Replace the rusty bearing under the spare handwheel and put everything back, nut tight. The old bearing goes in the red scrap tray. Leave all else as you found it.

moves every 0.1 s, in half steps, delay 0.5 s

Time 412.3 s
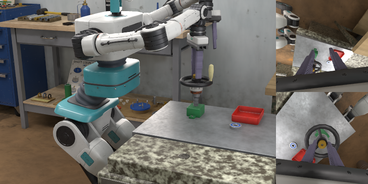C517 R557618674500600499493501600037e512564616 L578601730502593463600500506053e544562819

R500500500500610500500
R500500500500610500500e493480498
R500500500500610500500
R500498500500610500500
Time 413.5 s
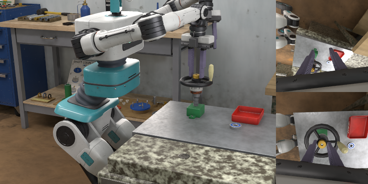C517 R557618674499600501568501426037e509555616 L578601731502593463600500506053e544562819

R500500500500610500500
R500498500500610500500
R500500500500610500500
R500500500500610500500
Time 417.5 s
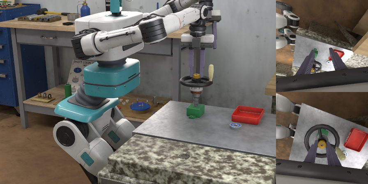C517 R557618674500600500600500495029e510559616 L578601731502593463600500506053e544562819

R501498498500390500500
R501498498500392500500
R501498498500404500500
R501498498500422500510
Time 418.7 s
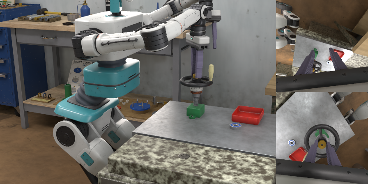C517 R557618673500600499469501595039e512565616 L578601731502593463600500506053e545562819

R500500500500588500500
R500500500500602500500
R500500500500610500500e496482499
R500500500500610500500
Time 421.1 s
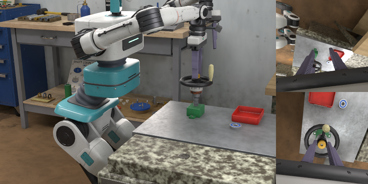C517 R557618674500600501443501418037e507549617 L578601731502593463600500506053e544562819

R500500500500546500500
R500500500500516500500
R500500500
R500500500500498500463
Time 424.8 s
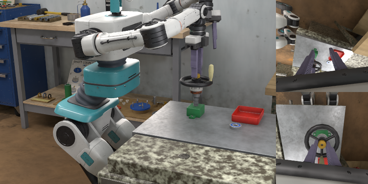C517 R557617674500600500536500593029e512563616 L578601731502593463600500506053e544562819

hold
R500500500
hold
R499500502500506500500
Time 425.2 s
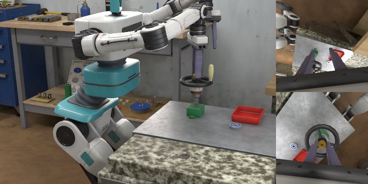C517 R557617674500600500472500596029e512565616 L578601731502593463600500506053e544562819

R500500500500532500500
R500500500500562500500
R500500500500588500500
R500500500500604500500
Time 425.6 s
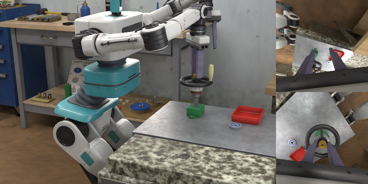C517 R557617673500600500469500595037e512565616 L578601730502593463600500506053e545562819

R500500500500610500500e496484499
R500500500500610500500
R500500500500610500500
R500498500500610500500
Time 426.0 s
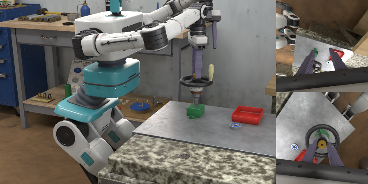C517 R557617674500600500501500600037e512564616 L578601731502593463600500506053e544562819

R500500500500610500500
R500500500500610500500
R500500500500610500500
R500500500500610500500
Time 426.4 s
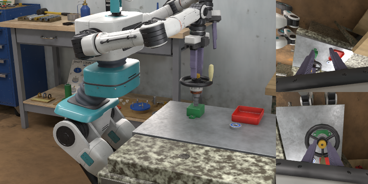C517 R557618674500600500574501567037e511561616 L578601731502593463600500506053e545562819

R501500502500610500500e494480500
R500500500500610500500
R500500500500610500500
R500500500500610500500
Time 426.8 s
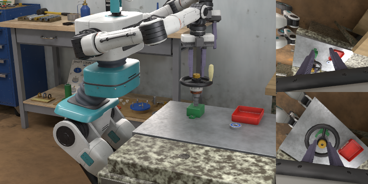C517 R557617674499600500600501490037e510559616 L578601731502593463600500506053e545562819

R500498500500610500500
R500500500500610500500
R500500500500610500500
R500500500500610500500e492474507
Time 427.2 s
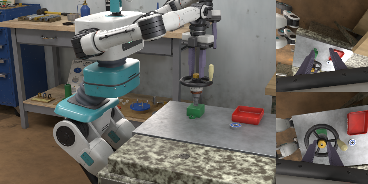C517 R557618674499600500560501420037e509555616 L578601731502593463600500506053e544562819

R500500500498610501500
R500500500498610501500
R500500500500610500500
R500500500500608500500
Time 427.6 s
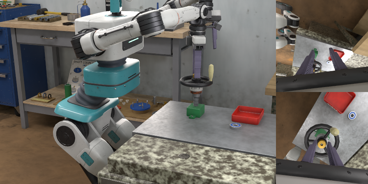C517 R557617674500600501481501402037e508551616 L578601731502593463600500506053e544562819

R500500500500596500500
R500498500500578500500
R500500500500546500500
hold
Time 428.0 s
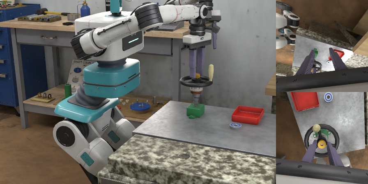C517 R557617674500600500420500440037e507547618 L578601731502593463600500506053e545562819

hold
R500500500500500500463
hold
hold
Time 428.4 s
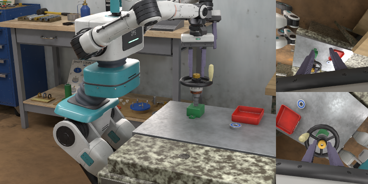C517 R557617674500600500401500511037e505542620 L578601730502593463600500506053e545562819

hold
hold
hold
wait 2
R500500500500466500500
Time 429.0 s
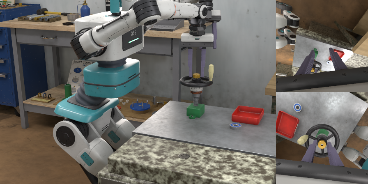C517 R557617674500600500401500514033e505542620 L578601731502593463600500506053e545562819

R500500500500432500500
R500500500500410500500
R500500500500398500500
R500498500500392500500
R500498500500390500500
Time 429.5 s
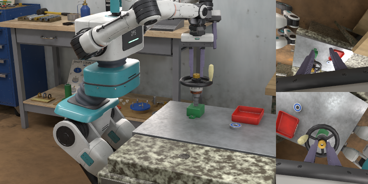C517 R557617674500600500400500504029e506543619 L578601731502593463600500506053e545562819

R500498500500390500500
R500498500500390500500
R500498500502390499500e505516494
R499498498502390499500
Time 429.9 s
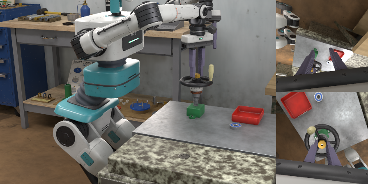C517 R557617674500600500423500436029e507548618 L578601731502593463600500506053e545562819

R498498499500390500500
R499498498500390500500
R499498498501390502500
R499496498500390500500
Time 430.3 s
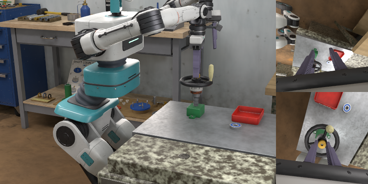C517 R557617674500600500496500400029e509552616 L578601731502593463600500506053e545562819

R499496498500390500500
R499496498501388502500
R499496498501388502500
R499496498500390500500e502506501
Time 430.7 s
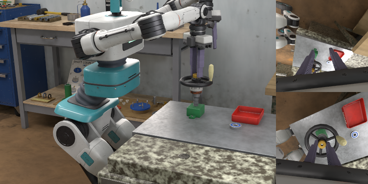C517 R557617674500600500571500430029e510556616 L578601731502593463600500506053e544562819

R499496498500390500500
R499496498500390500500
R499496498500390500500
R499496498500390500500
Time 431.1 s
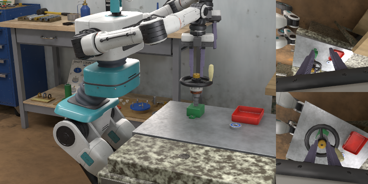C517 R557617674499600500600501506029e511560616 L578601731502593463600500506053e544562819

R499494498500390500500
R499494498500392500500
R500498500500404500500
R500500500500422500500
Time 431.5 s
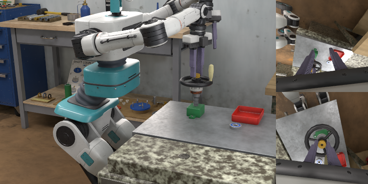C517 R557617674500600500563500578029e511562616 L578601731502593463600500506053e544562819

R500500500500454500500
hold
hold
hold
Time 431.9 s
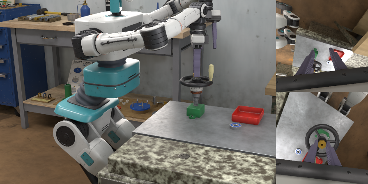C517 R557616674500600500489500599029e512565616 L578601730502593463600500506053e545562819

R500490500 L495500489
R500480500 L490502474
R499470498e495466504 L483504451
R497464497e490454503 L475506432
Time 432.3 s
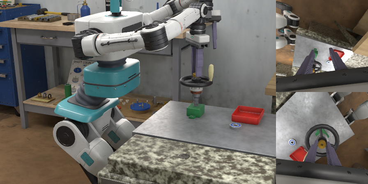C517 R557616674500600500469500595029e512565616 L578601731502593463600500506053e545562819

R485470486e483468486 L470506415
R469484472 L467506405
R448494453 L466506402e535462435
R434500441 L464506402e531460428
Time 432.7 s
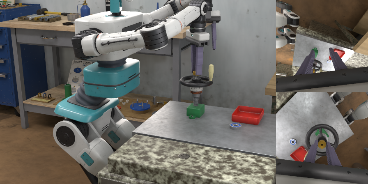C517 R557613674500600500469500595029e512562616 L576601725502593463600500506053e547560816

R428512434 L465506404e528464420
R428528434 L467508403498500501500e527470417
R434550441 L468512407e523476416
R443568448 L471518417e516482422
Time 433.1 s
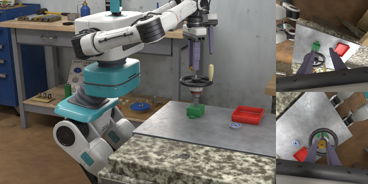C517 R550608668500600500469500595029e506558609 L568603705502593463600500506053e555552803

R451582456 L480534441
R460590464 L487544464
R463592467 L495540485
R463592467 L497530497
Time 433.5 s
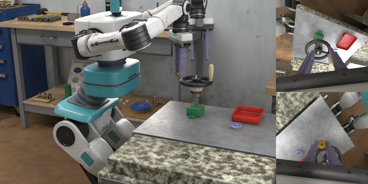C517 R535615654501600500469500595029e493563593 L561605684502593463600500506053e561545784

R468592470e457538475 L500516500
R474590476
R486576488
R494558495
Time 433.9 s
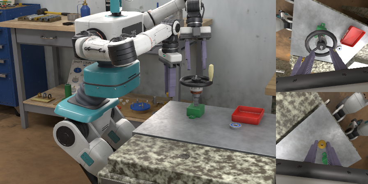C517 R527631646500600500469500595029e485571586 L557612675502593463600500506053e563545775

R499538498
R502522499
hold
hold
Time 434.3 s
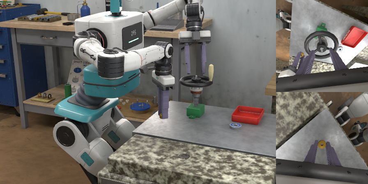C517 R520653640500600500469500595029e474582581 L557615675502593463600500506053e563547775

hold
hold
R500500500500500500517 L500508500500500500497
L499516502
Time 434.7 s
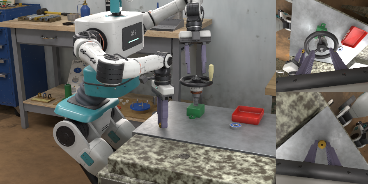C517 R520659640500600500469500595029e474585581 L557615675502593463600500506053e563547775

L499526502
L501530502
L500528500
L500520500
hold
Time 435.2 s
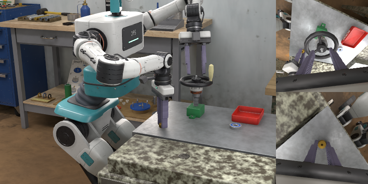C517 R520659640500600500469500595029e474585581 L557616675502593463600500506050e564547775

L500502500
L500500500500500500460
L500500500500500500460
L500500500500500500460
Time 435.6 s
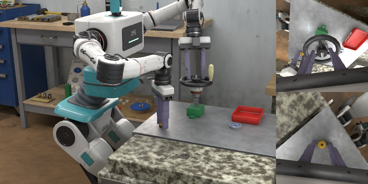C517 R520659640500600500469500595046e474585581 L557622675502593463600500506050e565550774

L500500500500500500461
hold
hold
hold
hold
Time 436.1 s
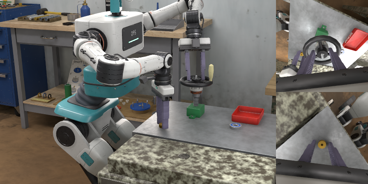C517 R520659640500600500469500595046e474585581 L557622675502593463600500506039e565550774

hold
L500490500e496488499
L500482500
L500470500
L500458500
L500444500
L500434500
L500418500
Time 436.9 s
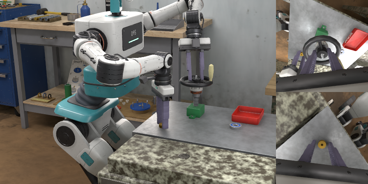C517 R520659640500600500469500595046e474585581 L557622675502593463600500506039e565549774

R498498501 L501418502e483472507
R498488501 L503432510e485478513
R501476502500500500503 L507452523e489490526
R507458510499502496500 L518472547e490504549
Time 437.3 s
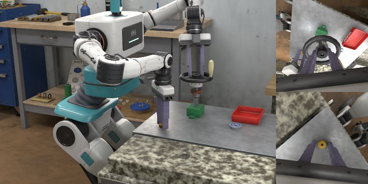C517 R520659640500600500469500595046e474585581 L557615675502593464600501506039e563546775

R514444525500506492506 L525488570e488518571
R526438546502510485500 L531496589e484530586
R536436562502514480504 L533496597e477534590
R540436569503516476500 L534496600e473540590
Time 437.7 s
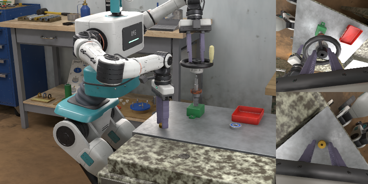C517 R520657640500600500469500595046e474584581 L558601677502593464600500505039e561542777

R540436571503516476504 L534496600e467540585
R543436573505516475500 L534496598e463540578
R542440571506516477503 L533494597e461540570
R548450563506514479500 L530494591e462538560
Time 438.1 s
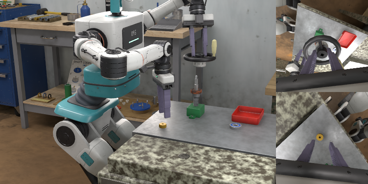C517 R524645647508600500475502597056e481578584 L564599693502593463600500506039e557548795

R557464552507512481500 L526494580e464532548
R569492536505508488500 L519494557e474524533
R577516519502504493500 L512492534e484510517
R569528508 L506490513
